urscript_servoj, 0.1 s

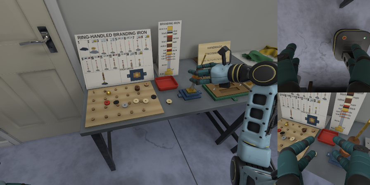R joints 13 25 30 125 57 -93 71, 505 -343 984, 79 34 -51, 40 -92 0, 37, tips 19 -27 131, 19 27 131, -19 27 131, -19 -27 131. L joints 85 114 -105 143 -105 76 -59, 251 370 788, 0 0 -100, 0 -100 0, 112, tips 19 66 131, 19 -66 131, -19 -66 131, -19 66 131. Torso joints 600. Base. Head -12 45. Camera 131 -16 1303, 69 -15 -71, -21 -98 0
servoj([0.2300, 0.4334, 0.5162, 2.1811, 0.9972, -1.6178, 1.2372]) # right
rq_move(170) # right
set_thumb([0.019, -0.027, 0.131]) # right
set_index([0.019, 0.027, 0.131]) # right
set_middle([-0.019, 0.027, 0.131]) # right
set_ring([-0.019, -0.027, 0.131]) # right
servoj([1.4773, 1.9838, -1.8376, 2.5016, -1.8340, 1.3334, -1.0263]) # left
rq_move(0) # left
set_thumb([0.019, 0.066, 0.131]) # left
set_index([0.019, -0.066, 0.131]) # left
set_middle([-0.019, -0.066, 0.131]) # left
set_ring([-0.019, 0.066, 0.131]) # left
set_torso([0.600])
set_base([0.000, 0.000, 0.0000])
set_head([-0.2079, 0.7844])

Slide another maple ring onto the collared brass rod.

servoj([0.2153, 0.3510, 0.3864, 2.1784, 1.0087, -1.5365, 1.1753]) # right
rq_move(168) # right
servoj([1.4773, 1.9847, -1.8378, 2.5019, -1.8342, 1.3326, -1.0271]) # left
set_base([0.000, 0.000, 0.0003])
